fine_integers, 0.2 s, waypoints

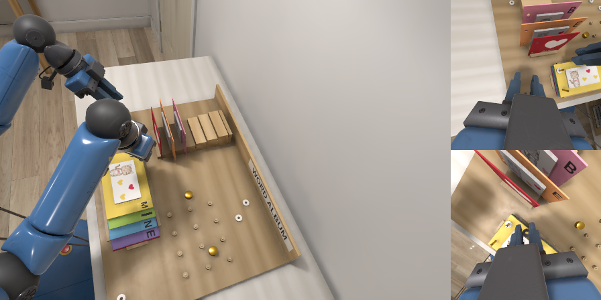R 453 118 87, 20 24 -95, 76 -65 0, 16. L 415 282 124, 54 -20 -82, -34 -94 0, 24. Base. Camera 444 -284 692, 30 49 -82, 93 -34 14
45345,11761,8669,-27012,-12535,-4353,1576,41486,28196,12382,28533,-5023,9041,2378,0,0,0

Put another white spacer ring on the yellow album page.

41020,14033,9378,-26987,-12546,-4282,0,41482,28195,12386,28532,-5021,9046,2378,15,-12,0
